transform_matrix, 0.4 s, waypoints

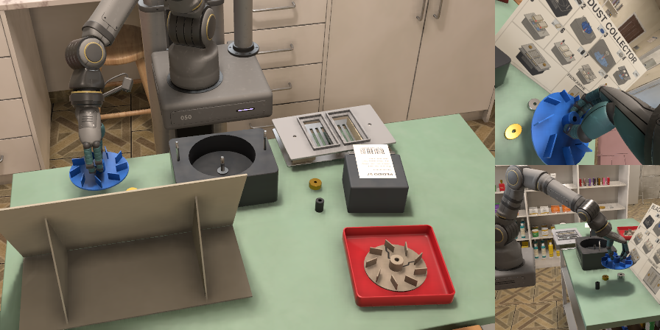R 494 -260 908, 0 -1 -100, 98 -18 0, 19, tips 13 23 104, 20 54 105, 6 54 105. Base. Camera 1562 -182 1748, -75 16 -64, 21 98 0
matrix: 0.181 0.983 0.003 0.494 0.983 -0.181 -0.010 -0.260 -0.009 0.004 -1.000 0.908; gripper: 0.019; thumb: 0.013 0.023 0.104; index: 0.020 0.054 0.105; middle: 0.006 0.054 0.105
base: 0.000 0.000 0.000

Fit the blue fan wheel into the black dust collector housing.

matrix: -0.317 0.948 0.004 0.482 0.948 0.317 -0.002 -0.125 -0.003 0.003 -1.000 0.970; gripper: 0.004; thumb: 0.015 0.041 0.098; index: 0.018 0.044 0.102; middle: 0.005 0.046 0.102
